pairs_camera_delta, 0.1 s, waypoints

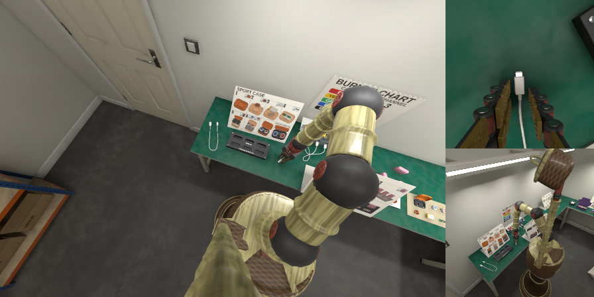R 398 67 1124, 0 36 93, -61 -74 29, 24. Base. Camera 1093, 0 -36 -93

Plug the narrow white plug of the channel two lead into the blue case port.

position x=+0 y=+1 z=+3 rotation rx=+0.2 ry=+0.4 rz=+0.8 grip=-24 | base forward=+0 left=+0 turn_left=+0.0
